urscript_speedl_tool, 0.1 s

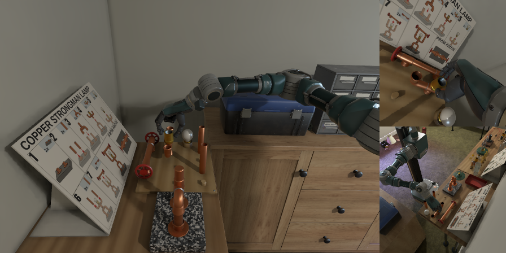R -62 408 726, -17 99 3, -97 -17 15, 37, tips 15 23 124, 24 75 125, 6 74 124, -10 40 66, -22 39 59. Base. Camera 1327, 1 46 89, 100 -3 0

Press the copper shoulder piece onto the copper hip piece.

speedl(in_tool([0.002, -0.002, 0.018, 0.00, 0.00, 0.00]), a=5)
rq_move(157)
set_thumb([0.003, -0.047, 0.014])
set_index([0.000, 0.021, 0.017])
set_middle([0.000, 0.030, 0.013])
set_ring([0.000, 0.000, 0.000])
set_little([0.000, 0.000, 0.000])
set_base([0.000, 0.000, 0.00])
